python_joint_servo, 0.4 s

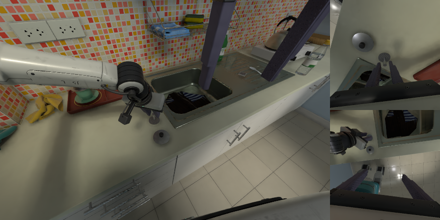R joints 154 43 -112 107 -40 102 -120, 318 -194 315, 0 0 -100, 0 -100 0, 128. L joints 109 13 -112 100 -98 57 -116, 502 -37 50, 38 -20 -91, 47 88 0, 30. Torso joints 362. Base. Head -12 46. Camera 149 -16 432, 68 -14 -72, -20 -98 0
right.servo_j([2.688, 0.752, -1.947, 1.864, -0.703, 1.774, -2.095])
right.gripper.move(0.128)
left.servo_j([1.907, 0.224, -1.952, 1.753, -1.704, 0.997, -2.025])
left.gripper.move(0.030)
torso.move(0.362)
base.move(0.000, 0.000, 0.000)
head.move(-0.202, 0.800)

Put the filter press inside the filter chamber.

left.servo_j([1.896, 0.216, -1.957, 1.742, -1.715, 0.990, -2.023])
left.gripper.move(0.026)
head.move(-0.203, 0.798)
